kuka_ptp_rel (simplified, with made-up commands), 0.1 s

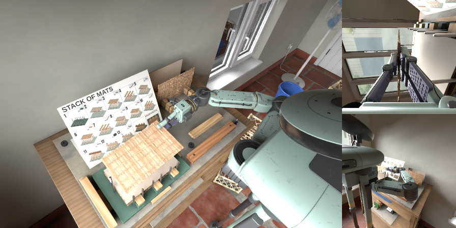R joints 87 99 -85 132 2 44 3, 559 126 203, 1 99 -13, 0 -13 -99, 5. Torso joints 619. Base. Camera 191 493 891, 43 -49 -76, -66 -75 11

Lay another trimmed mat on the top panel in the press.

PTP_REL {A1 -0.26, A2 -0.85, A3 -2.48, A4 0.04, A5 -0.79, A6 -0.19, A7 -1.90}
GRIP(0.0)
